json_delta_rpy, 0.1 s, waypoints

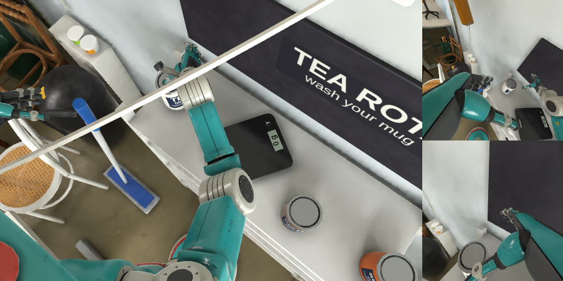R 502 -121 228, 41 63 -67, 84 -54 0, 63, tips 10 -24 70, 14 87 70, 2 88 71, -8 88 68, -20 83 55. L 325 61 429, 21 -81 -55, -80 -47 38, 63, tips 10 8 81, 14 -69 82, 3 -70 83, -8 -70 80, -19 -69 68. Camera 90 -221 839, 33 5 -94, -9 -99 -8

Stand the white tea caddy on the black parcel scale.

{"right": {"position": {"x": 0.0, "y": -0.3, "z": -19.6}, "rotation": {"roll": 0.0, "pitch": -0.2, "yaw": -0.2}, "thumb": {"thumb_x": 0.0, "thumb_y": -0.2, "thumb_z": -0.5}, "index": {"index_x": 0.4, "index_y": -0.2, "index_z": 1.2}, "middle": {"middle_x": 0.1, "middle_y": -0.5, "middle_z": 0.3}, "ring": {"ring_x": 0.1, "ring_y": 0.5, "ring_z": -0.7}, "little": {"little_x": 0.0, "little_y": 0.8, "little_z": -1.4}}, "left": {"position": {"x": 0.3, "y": -0.1, "z": 0.1}, "rotation": {"roll": 0.0, "pitch": -0.1, "yaw": 0.0}}}
